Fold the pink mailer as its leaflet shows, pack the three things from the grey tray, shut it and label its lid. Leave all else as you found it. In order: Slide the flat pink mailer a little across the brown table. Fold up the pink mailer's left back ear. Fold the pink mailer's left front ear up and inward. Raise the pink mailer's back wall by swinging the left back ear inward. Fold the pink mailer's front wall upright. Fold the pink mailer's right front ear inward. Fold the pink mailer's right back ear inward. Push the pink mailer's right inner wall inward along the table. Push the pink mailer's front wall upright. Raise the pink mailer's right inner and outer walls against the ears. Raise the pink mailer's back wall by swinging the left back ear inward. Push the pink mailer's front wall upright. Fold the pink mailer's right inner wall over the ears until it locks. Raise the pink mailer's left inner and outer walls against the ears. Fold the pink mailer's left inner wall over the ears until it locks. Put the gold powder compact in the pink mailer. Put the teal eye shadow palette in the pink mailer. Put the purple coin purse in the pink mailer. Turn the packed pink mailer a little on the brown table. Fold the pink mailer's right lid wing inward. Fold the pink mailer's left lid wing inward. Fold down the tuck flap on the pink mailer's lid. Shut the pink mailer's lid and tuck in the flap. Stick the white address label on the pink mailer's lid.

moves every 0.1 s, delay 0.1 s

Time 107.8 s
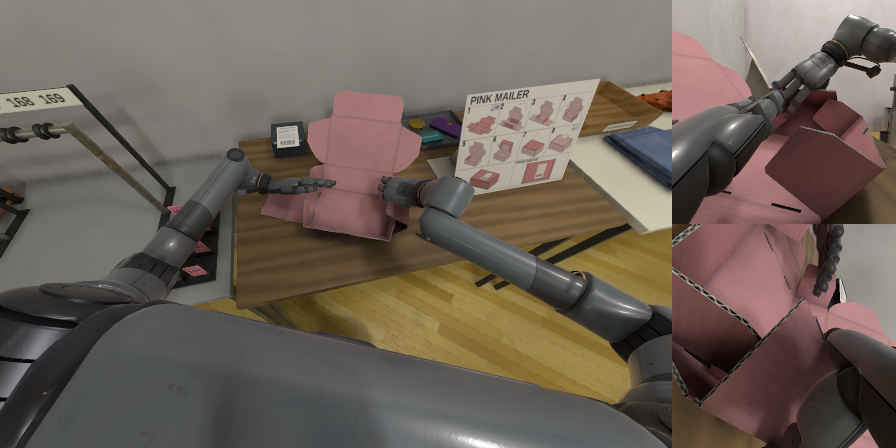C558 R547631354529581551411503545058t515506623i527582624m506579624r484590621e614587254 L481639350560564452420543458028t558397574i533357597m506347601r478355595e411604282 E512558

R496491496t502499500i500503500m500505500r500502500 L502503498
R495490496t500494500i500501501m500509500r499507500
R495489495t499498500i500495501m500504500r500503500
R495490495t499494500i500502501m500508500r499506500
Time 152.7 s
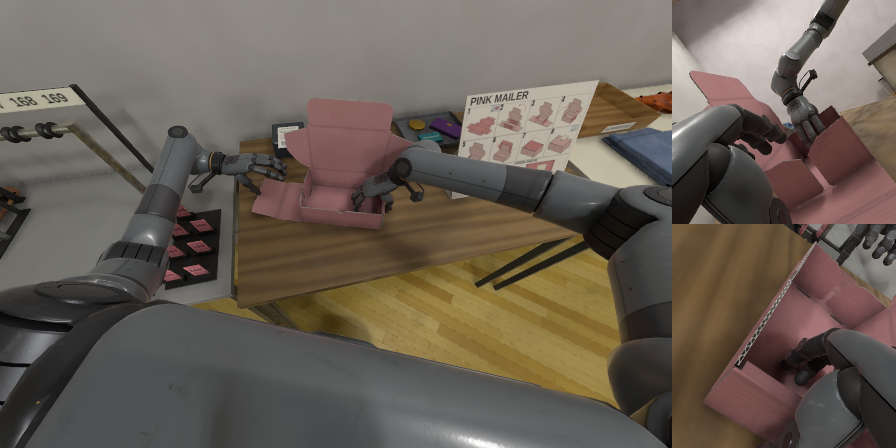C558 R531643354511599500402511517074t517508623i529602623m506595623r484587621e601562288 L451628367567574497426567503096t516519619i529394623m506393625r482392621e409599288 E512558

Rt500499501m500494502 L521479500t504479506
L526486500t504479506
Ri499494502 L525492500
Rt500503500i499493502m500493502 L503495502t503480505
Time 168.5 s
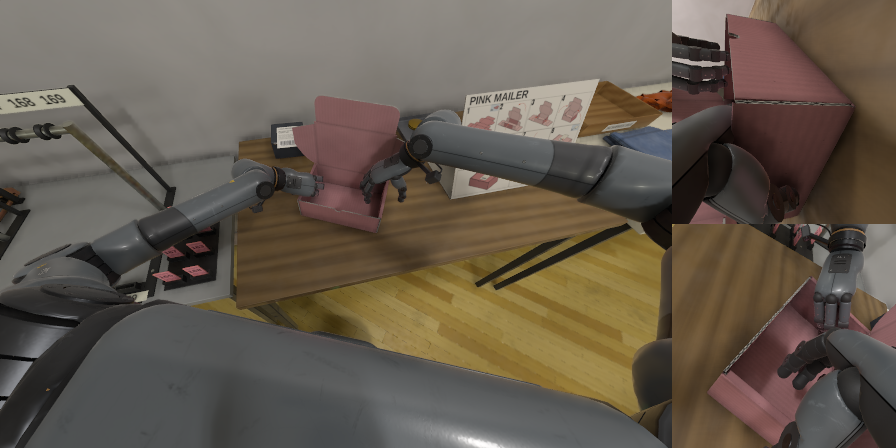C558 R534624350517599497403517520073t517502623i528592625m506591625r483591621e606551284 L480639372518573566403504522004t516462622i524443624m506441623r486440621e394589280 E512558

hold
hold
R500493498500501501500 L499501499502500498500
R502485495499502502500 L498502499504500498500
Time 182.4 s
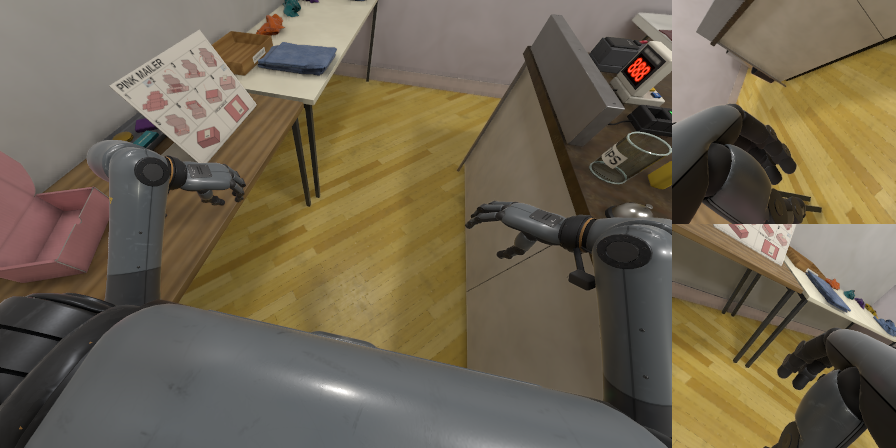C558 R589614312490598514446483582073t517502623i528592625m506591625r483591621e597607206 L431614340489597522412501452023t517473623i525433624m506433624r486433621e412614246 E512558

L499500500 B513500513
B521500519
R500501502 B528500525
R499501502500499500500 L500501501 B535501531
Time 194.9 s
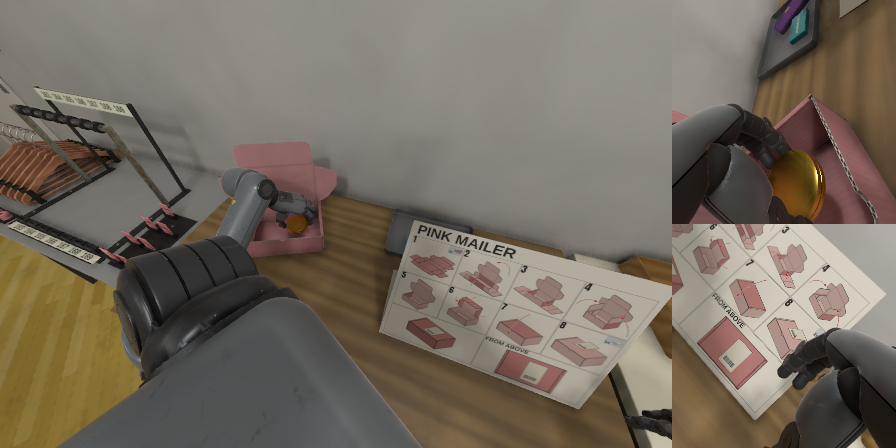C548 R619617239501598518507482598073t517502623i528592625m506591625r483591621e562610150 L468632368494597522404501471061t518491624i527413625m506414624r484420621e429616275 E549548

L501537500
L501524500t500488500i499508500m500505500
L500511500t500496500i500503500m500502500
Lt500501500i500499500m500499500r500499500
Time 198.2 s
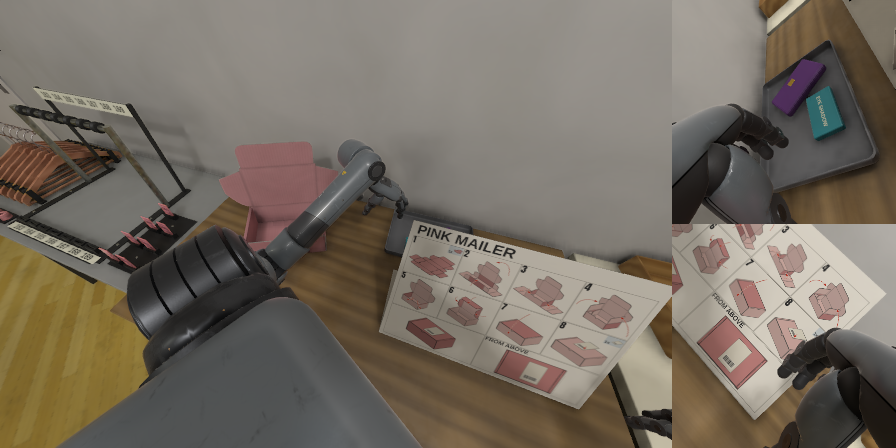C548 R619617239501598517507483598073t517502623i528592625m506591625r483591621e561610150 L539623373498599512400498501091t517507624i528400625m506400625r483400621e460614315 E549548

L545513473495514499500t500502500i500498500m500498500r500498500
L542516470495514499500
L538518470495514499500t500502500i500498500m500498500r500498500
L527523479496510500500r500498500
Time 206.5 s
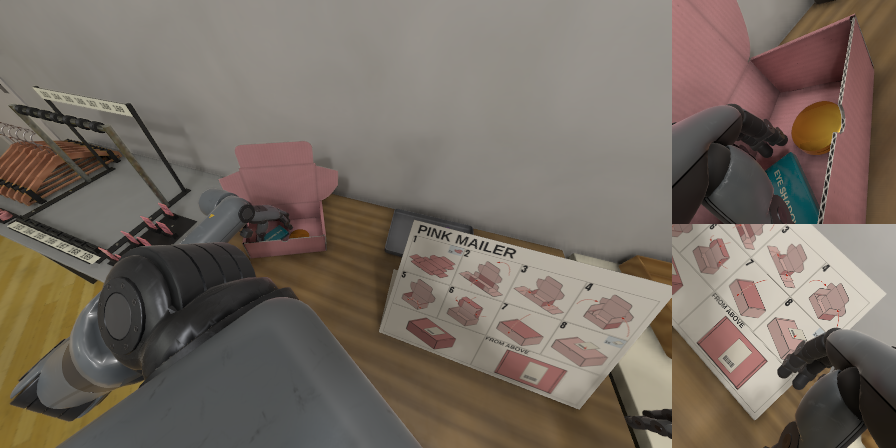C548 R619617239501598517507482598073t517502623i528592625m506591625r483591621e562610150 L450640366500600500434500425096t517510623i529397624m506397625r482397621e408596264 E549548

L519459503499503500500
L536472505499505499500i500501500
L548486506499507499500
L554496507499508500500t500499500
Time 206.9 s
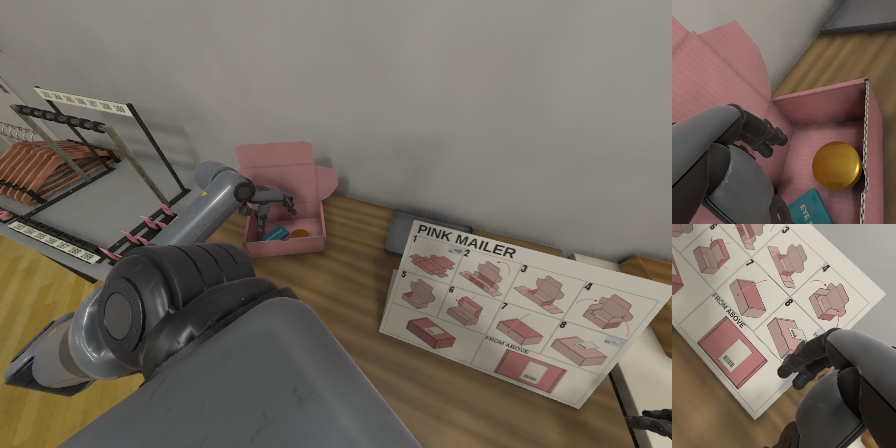C548 R619617239501598518507482598073t517502623i528592625m506591625r483591621e562610150 L458623367500600500431500428096t517510623i529397625m506397625r482397621e405593272 E549548

L556500507499509500500
L555500506500508499500
L556499506500508499500
L556499506499508499500r500501500
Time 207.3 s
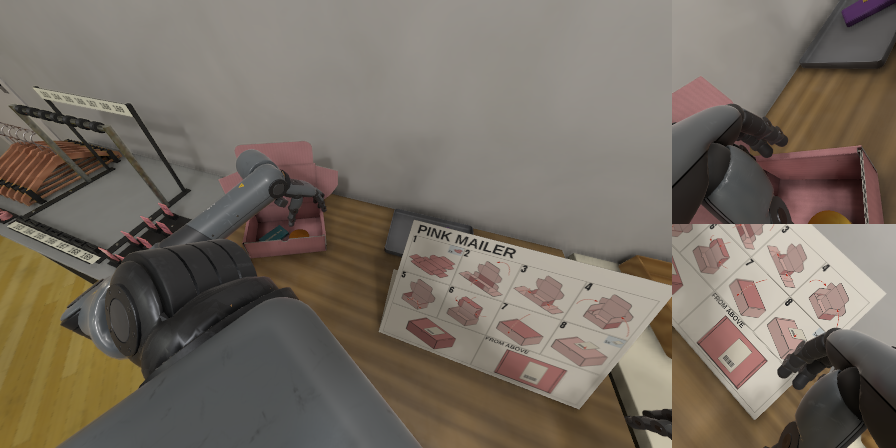C548 R619617239501598517507482598073t517502623i528592625m506591625r483591621e561610150 L481622370500600498423499437095t517509623i529398624m506397625r482397621e408594288 E549548

L556500507499508499500
L555500507500508499500
L555499506500509499500m500501500
L556500506500509499500t500499501i500501501r500501500
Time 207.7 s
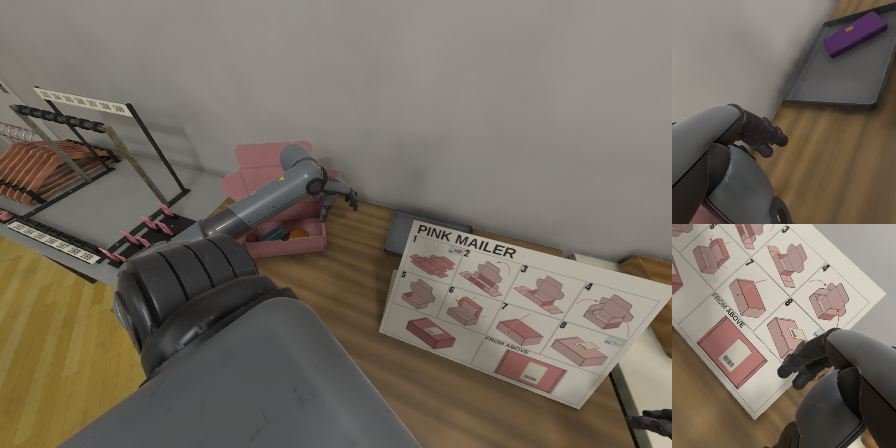C548 R619617239501598517507483598073t517502623i528592625m506591625r483591621e561610150 L505621373500600497416499447095t517509623i529398624m506397625r482397621e417595307 E549548

L556501505499508499500
L556501503499508499500
L556502501500508498500
L556504498500507498500m500501500
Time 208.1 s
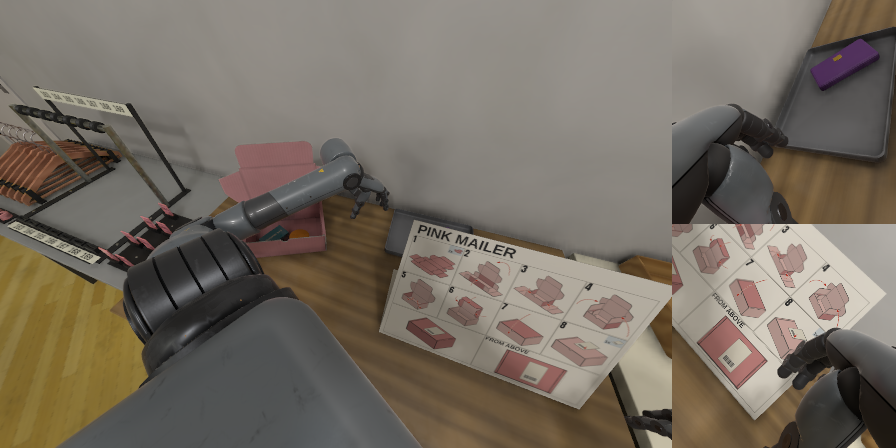C548 R619617239501598517507483598073t517502623i528592625m506591625r483591621e561610150 L529621375500600496409498458094t517508623i529398625m506398625r482398621e432595323 E549548

L557506495499507499500
L556508492499507499500
L556509490500507498500
L555510487500506498500t500499500m500499500r500501500
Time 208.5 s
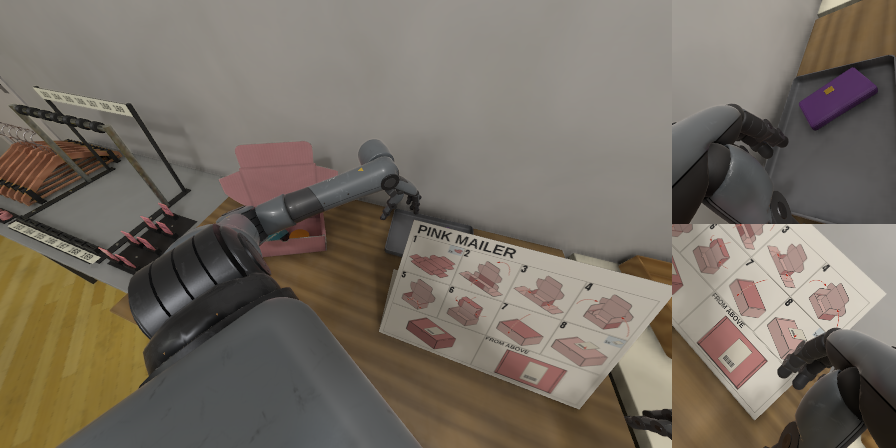C548 R619617239501598517507483598073t517502623i528592625m506591625r483591621e561610150 L553624373500600494405498467093t517508623i529399625m506398625r482398621e451596332 E549548

L555510485500506499500i500501500m500501500
L554511485500506499500
L554512485500506499500
L551514486499506499500
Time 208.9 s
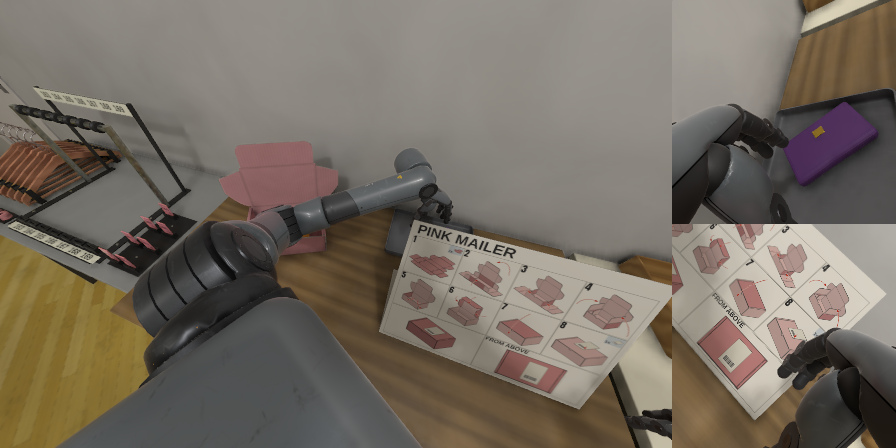C548 R619617239501598517507483598073t517502623i528592625m506591625r483591621e561610150 L576628368500600494403499476091t517507624i528400625m506399625r483399621e471597334 E549548

L538520489499504499500
L522525493500503498500
L508518496
L502507498
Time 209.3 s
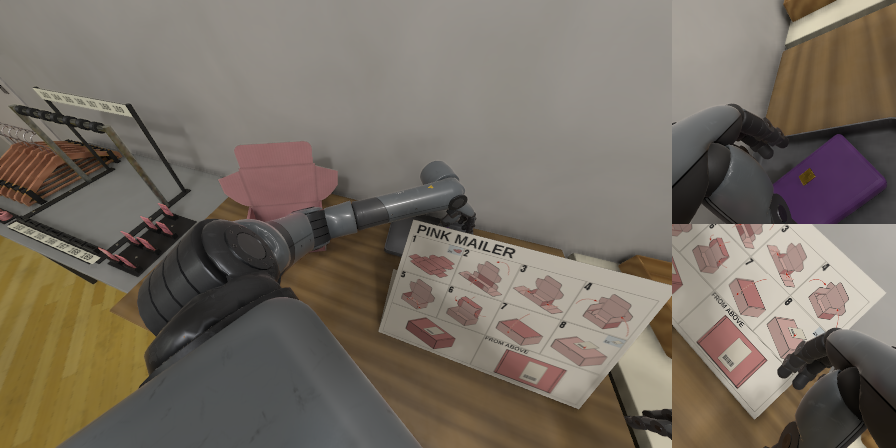C548 R619617239501598517507482598073t517502623i528592625m506591625r483591621e561610150 L592636364501600493402499483091t517507623i528400625m506399625r483399621e485597333 E549548

hold
hold
L500509498501499501500
L500517497
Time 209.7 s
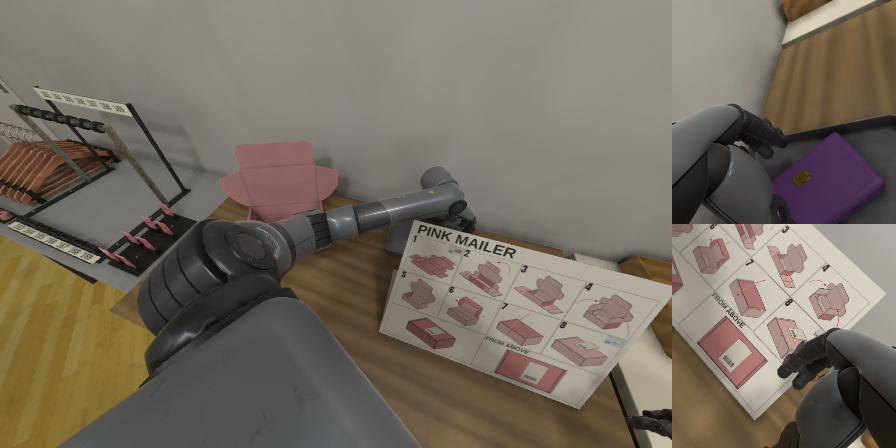C548 R619617239501598517507482598073t517502623i528592625m506591625r483591621e561610150 L593638363502600493401500483091t517507623i528400625m506399625r483399621e485598332 E549548

L499521497501499500500
L500518499
L500511500
hold
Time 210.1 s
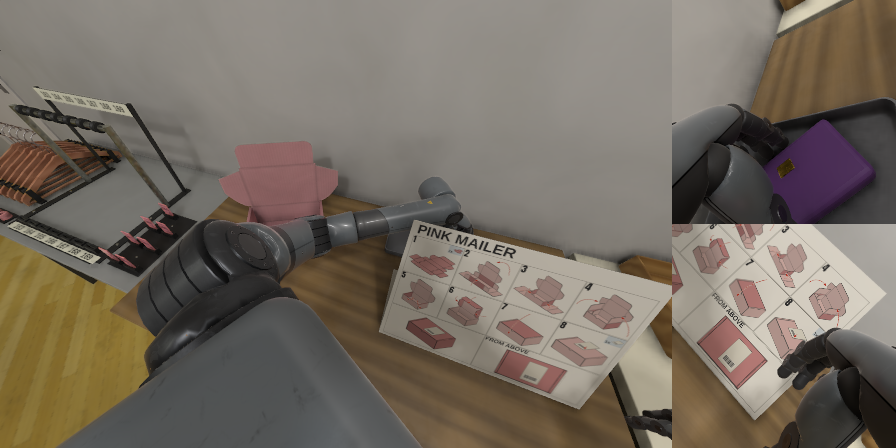C548 R619617239501598517507482598073t517502623i528592625m506591625r483591621e561610150 L594645362501600495402500481091t517507623i528400625m506400625r483399621e485600330 E549548

L499505500m500499500
Lt499496500i500502500m500503500r500504500
Lt499491500i499508500m500508500r501509500
Lt500488500i499511500m500513501r501513500
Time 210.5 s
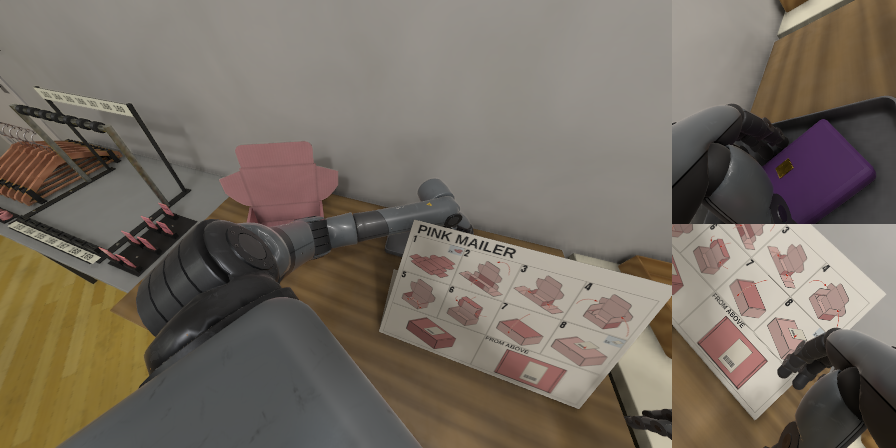C548 R619617239501598518507482598073t517502623i528592625m506591625r483591621e562610150 L594645363502600496402501481089t517506624i528400625m506400624r483400621e485601330 E549548

Lt500489500i499510500m500513501r501513500
Lt500488500i499510500m500513501r501513500
Lt500487500i499510500m500512500r501512500
Lt500488500i499510500m500512500r501511500
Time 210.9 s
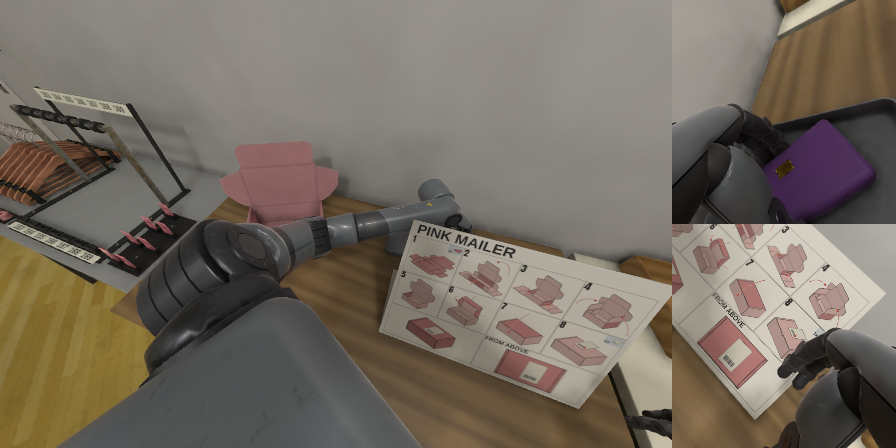C548 R619617239501598518507482598073t517502623i528592625m506591625r483591621e561610150 L594645363503600496402502482068t517494624i527412625m506409625r484415621e485601330 E549548

Lt500501500i499510500m500512500r500505500
Lt500499500i500499500m500500501r500500501
Lt500493499i500501499m500501500r500499500
Lt501486499i500503499m500501500r500501500
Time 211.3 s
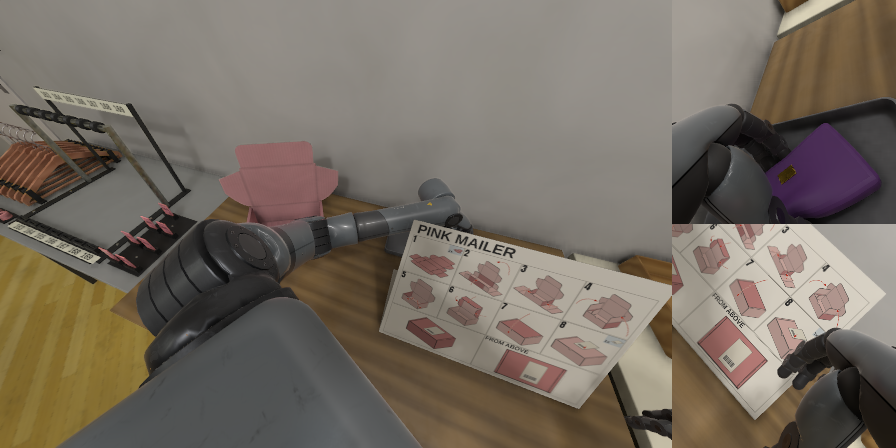C548 R619617239501598518507482598073t517502623i528592625m506591625r483591621e562610150 L594645363502600495402501482057t517493624i527419625m506419624r485422621e486601330 E549548

Lt501484499i500507499
Lt501486499i499507500m500503500r500503500
Lt501488499i499507500m500505500r500504500
Li499507500r500504500
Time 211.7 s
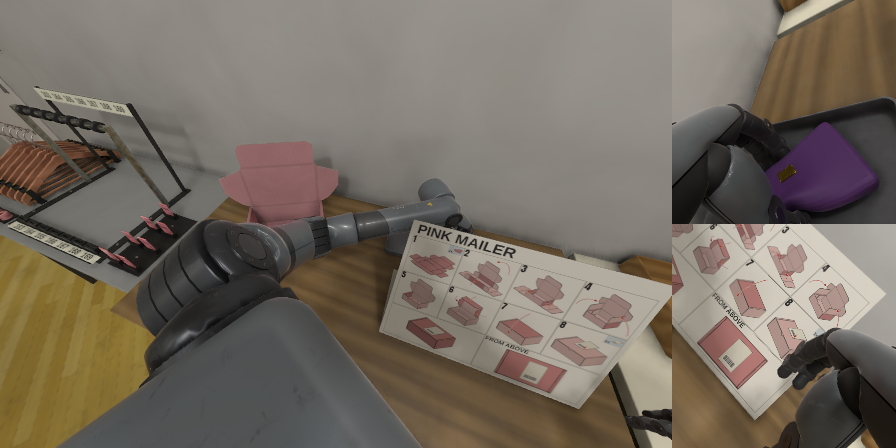C548 R619617239501598518507482598073t517502623i528592625m506591625r483591621e562610151 L594645363502600495402501482049t517484623i527420624m506419624r485422621e486601330 E549548

Lt500490499i499507499m500506500r500504500
Lt500490499i499507499r500504500
L498502500m500505500r500504500
L498490500t500490499i500506500m500505500r500504500
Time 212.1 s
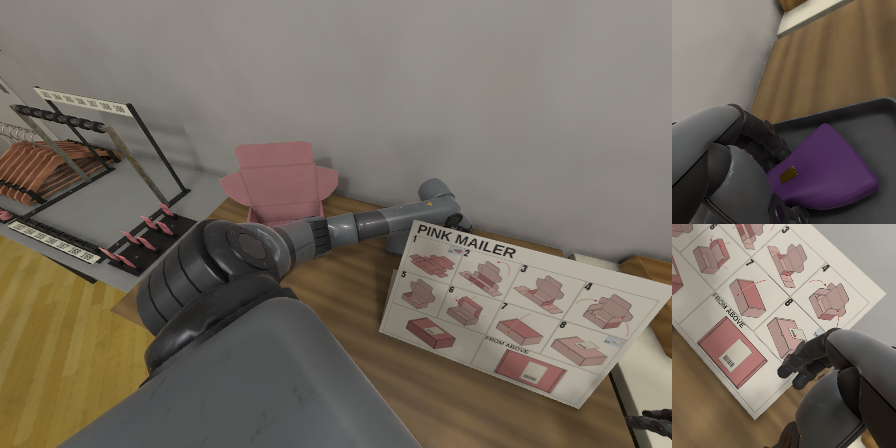C548 R619617239501598518507482598073t517502623i528592625m506591625r483591621e562610150 L594645363502600495402501482042t517481623i526423624m506422624r485425621e486601330 E549548

L496477501i499507500m500505500r500504499
L487469503500498500500t501491498i499507499m500505499r500504499
L473470504500496500500t501492499r500505499
L459476506500494501500t500495499i500504499
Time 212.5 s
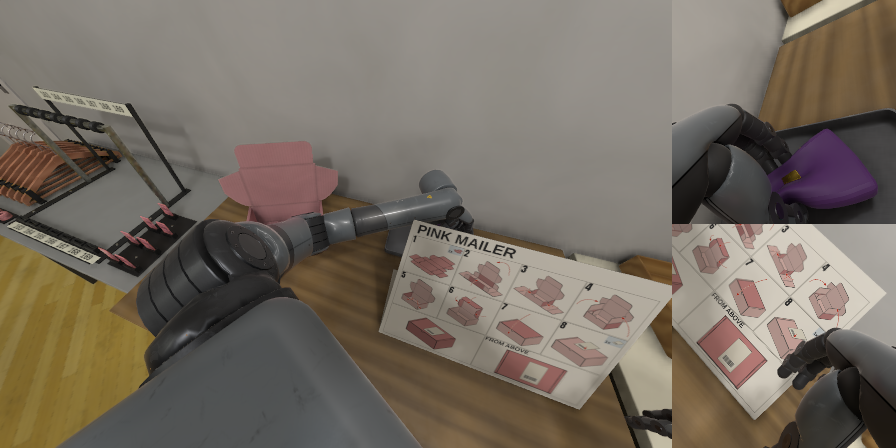C548 R619617239501598517507483598073t517502623i528592625m506591625r483591621e561610150 L591638363501600495402500480035t517478623i526426625m506425624r485428621e482599331 E549548

L452482507499492501500t500497500i500502500m500502500
L449485508499491500500t500498500r500503500
L449485507500492500500t500498500i500501500
L448485507500492501500t500498500
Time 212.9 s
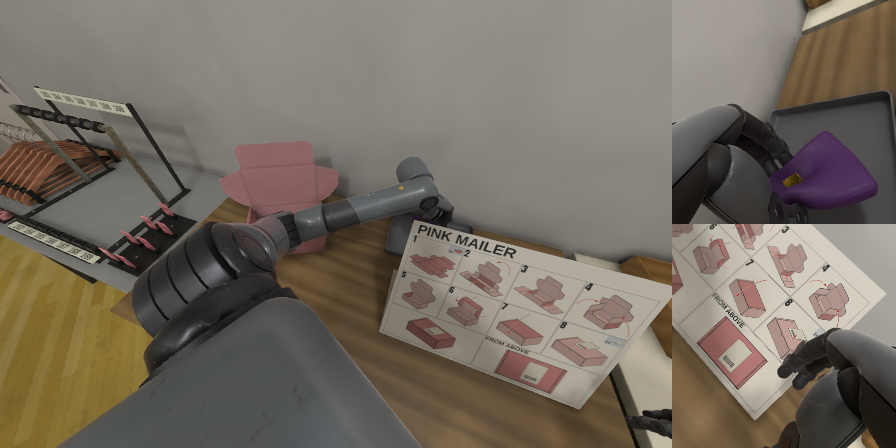C548 R619617239501598517507482598073t517502623i528592625m506591625r483591621e561610150 L572629366502600495405500470036t517479624i526427625m506426624r485430621e465600332 E549548

L448485507499492500500
L448486507499491500500t500497500
L447488507499490501500t500497500
L447489506500489501500i500501500
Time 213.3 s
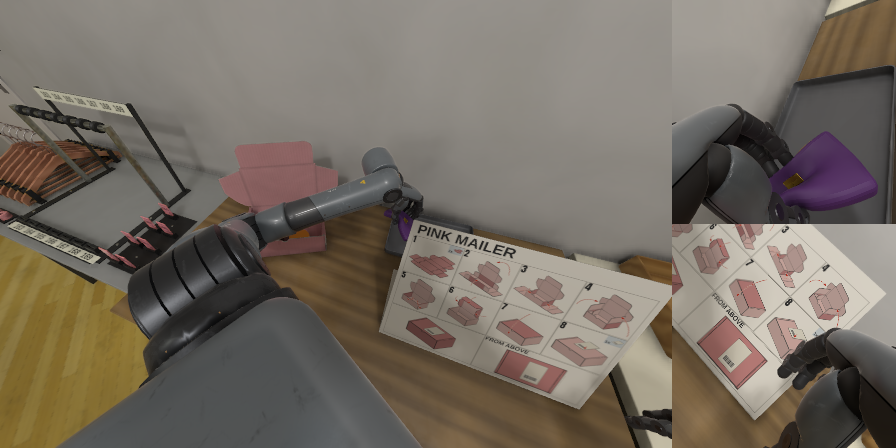C548 R619617239501598518507482598073t517502623i528592625m506591625r483591621e561610150 L550623369503600495409501458038t517482624i526426625m506427624r485431621e446598328 E549548

L447491504500489500500
L446493502500488500500t500496499e463498472
L445494502499487501500e467500469
L445496501499485501500
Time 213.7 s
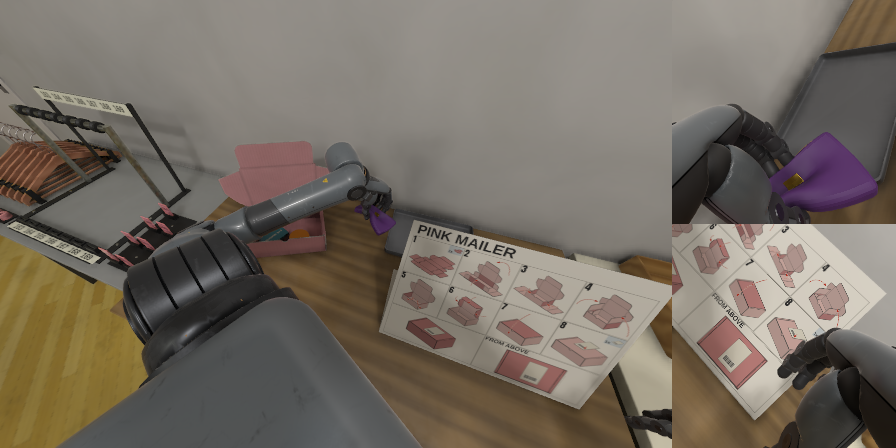C548 R619617239501598518507482598073t517502623i528592625m506591625r483591621e561610150 L527619371504600496417501444040t517482624i526426625m506427624r485431621e429597319 E549548

L445498500500485501500
L445500499500484500500
L445500499500484500500
L445500499499484501500
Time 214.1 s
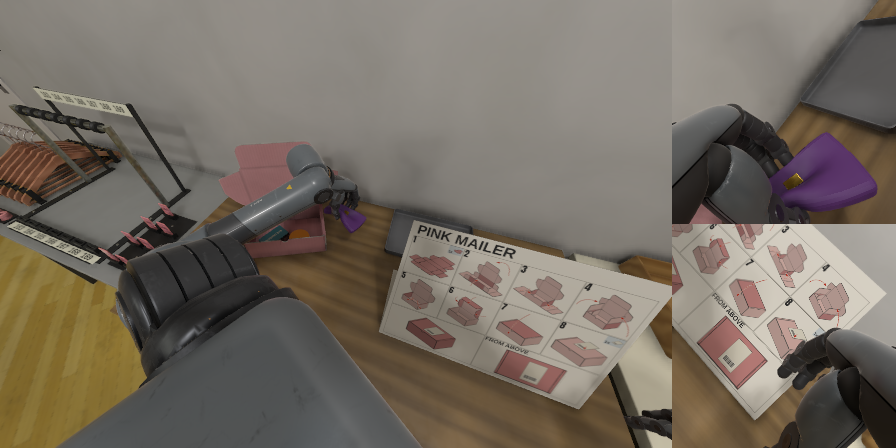C548 R619617239501598517507482598073t517502623i528592625m506591625r483591621e561610150 L504618371504600497432501427040t517483624i526426625m506427624r485431621e416597303 E549548

L445500500499484501500
L445500499500484501500
L446500499500484500500
L446499499500484500500t500497500
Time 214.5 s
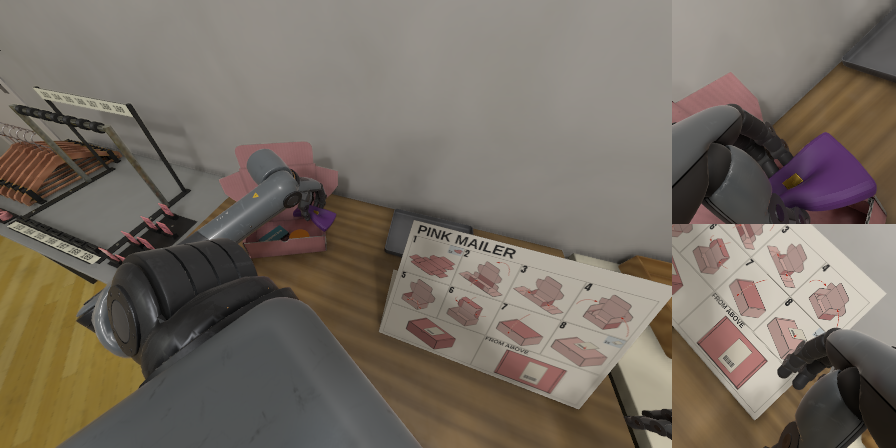C548 R619617239501598517507482598073t517502623i528592625m506591625r483591621e561610150 L480618370505600497451500413040t517483624i526426625m506427624r485431621e410597285 E549548

L448502499500485501500
L459517499500489501500
L472533499500492501500
L486543499
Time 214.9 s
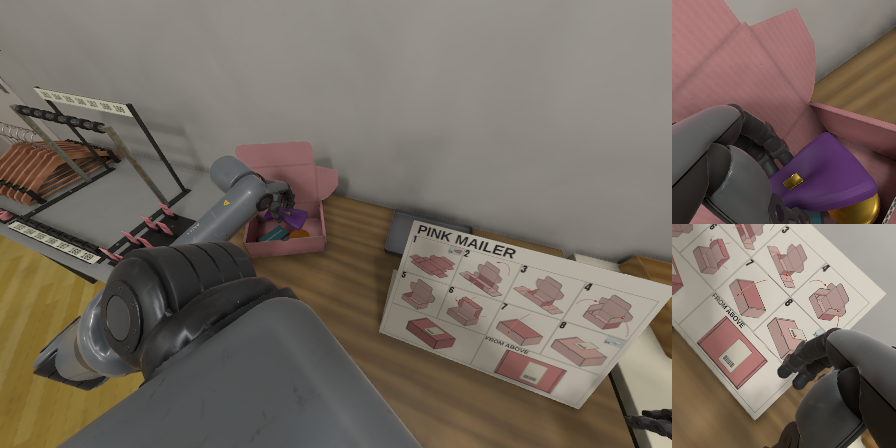C548 R619617239501598518507482598073t517502623i528592625m506591625r483591621e561610150 L459621370505600499470500405041t516483624i526426625m506427624r485431621e408597271 E549548

L496545500
L500536500500500500500
L501524500m500500501
L500512500t500499500i500498500m500497501r500497500
